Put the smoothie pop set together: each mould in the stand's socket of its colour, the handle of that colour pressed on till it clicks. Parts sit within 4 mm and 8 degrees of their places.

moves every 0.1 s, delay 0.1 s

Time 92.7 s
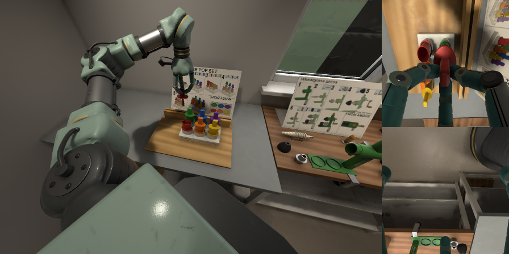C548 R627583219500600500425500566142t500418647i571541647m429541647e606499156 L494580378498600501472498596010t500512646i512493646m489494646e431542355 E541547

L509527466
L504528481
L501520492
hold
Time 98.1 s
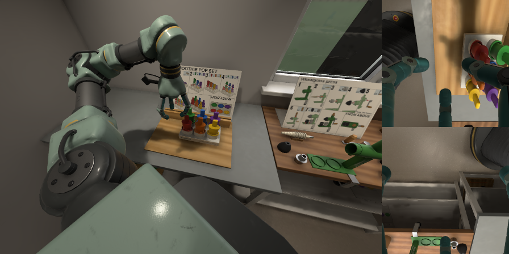C548 R627583219500600500425500566142t500418647i571541647m429541647e606499156 L484580345496600500472498596050t500533647i528483647m471483646e421545350 E541547

hold
hold
hold
hold
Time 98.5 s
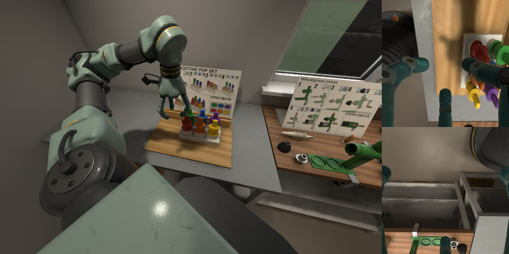C548 R627583219500600500425500566142t500418647i571541647m429541647e606499156 L484580345496600500472498596050t500533647i528483647m471483646e421545350 E541547

done
